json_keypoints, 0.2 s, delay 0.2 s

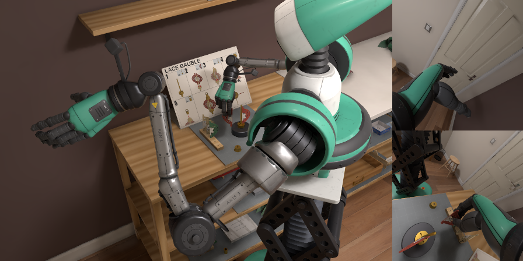R 372 -379 945, 1 7 -100, -1 100 7, 0, tips 14 41 124, 24 52 125, 6 53 125, -10 43 56, -22 42 50. L 479 411 1441, 95 -9 -31, -6 -99 10, 96, tips 15 12 123, 21 -106 124, 4 -106 125, -13 -107 122, -28 -104 102. Base. Camera -84 892 1875, 35 -72 -60, -92 -39 -6
{"right": {"points": [370.8, -387.9, 1064.3, 371.8, -389.0, 943.9, 371.5, -369.0, 945.4], "thumb": [14.5, 41.1, 123.6], "index": [23.6, 52.4, 125.3], "middle": [6.0, 53.0, 124.6], "ring": [-10.4, 42.8, 55.9], "little": [-22.0, 41.6, 50.5]}, "left": {"points": [365.4, 421.5, 1478.7, 475.2, 353.1, 1446.9, 482.4, 468.3, 1435.3], "thumb": [15.0, 12.0, 123.1], "index": [21.1, -105.7, 124.2], "middle": [4.0, -106.2, 125.3], "ring": [-12.6, -106.9, 121.5], "little": [-28.1, -104.4, 102.2]}, "base": [0.0, 0.0, 0.000]}

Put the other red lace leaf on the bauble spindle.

{"right": {"points": [369.3, -393.9, 1066.8, 370.2, -395.7, 946.4, 363.9, -376.8, 947.7], "thumb": [16.8, 60.0, 115.7], "index": [21.2, 42.5, 121.2], "middle": [5.8, 44.9, 120.5], "ring": [-10.6, 43.0, 55.7], "little": [-21.6, 41.6, 50.3]}, "left": {"points": [365.3, 421.6, 1478.7, 475.2, 353.2, 1446.9, 482.4, 468.4, 1435.3]}}
